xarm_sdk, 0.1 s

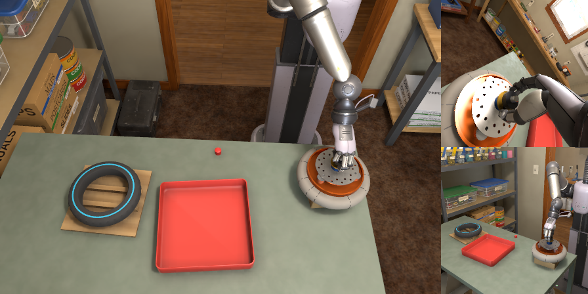R 565 -5 162, -1 0 -100, 100 6 -1, 40, tips 13 13 104, 20 65 105, 5 66 105, -9 33 55. Base. Camera 1129 -301 984, -58 -3 -81, -5 100 0
arm.set_servo_cartesian([565.2, -4.8, 162.2, -179.2, 0.1, 93.6])
arm.set_gripper_position(419)
arm.move_thumb(12.9, 13.0, 104.1)
arm.move_index(20.1, 65.3, 104.9)
arm.move_middle(5.5, 65.5, 105.3)
arm.move_ring(-8.6, 33.5, 55.4)
base.move(0.0, 0.0, 0.0)

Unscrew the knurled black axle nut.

arm.set_servo_cartesian([567.5, -5.6, 163.3, -180.1, -0.3, 55.5])
arm.move_thumb(13.0, 13.1, 104.1)
arm.move_index(19.7, 65.4, 105.1)
arm.move_middle(5.5, 64.8, 105.2)
arm.move_ring(-8.6, 33.6, 54.9)
